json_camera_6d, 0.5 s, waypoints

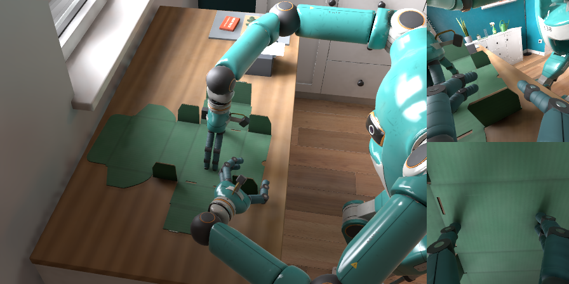R 10 13 1309, -4 70 71, -23 68 -69, 126, tips 0 -75 145, 12 73 147, -12 73 146. L 98 82 1186, 48 -46 75, 80 57 -16, 67, tips 0 42 142, 12 -42 143, -12 -41 143. Base. Camera 951, -1 -71 -71
{"right": {"position": [0.010, 0.013, 1.309], "rotation": [0.974, 0.184, -0.134, -0.225, 0.685, -0.693], "gripper": 0.126, "thumb": [0.000, -0.075, 0.145], "index": [0.012, 0.073, 0.147], "middle": [-0.012, 0.073, 0.146]}, "left": {"position": [0.098, 0.082, 1.186], "rotation": [0.356, -0.678, -0.643, 0.802, 0.574, -0.162], "gripper": 0.067, "thumb": [0.000, 0.042, 0.142], "index": [0.012, -0.042, 0.143], "middle": [-0.012, -0.041, 0.143]}, "base": [0.000, 0.000, 0.000]}

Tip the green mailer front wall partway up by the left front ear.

{"right": {"position": [0.011, 0.025, 1.320], "rotation": [0.973, 0.187, -0.137, -0.230, 0.706, -0.670], "gripper": 0.115, "thumb": [0.000, -0.067, 0.148], "index": [0.012, 0.069, 0.148], "middle": [-0.012, 0.073, 0.146]}, "left": {"position": [0.081, 0.083, 1.183], "rotation": [0.356, -0.680, -0.641, 0.807, 0.570, -0.157], "gripper": 0.066, "thumb": [0.000, 0.042, 0.142], "index": [0.012, -0.042, 0.143], "middle": [-0.012, -0.041, 0.143]}, "base": [0.000, 0.000, 0.000]}
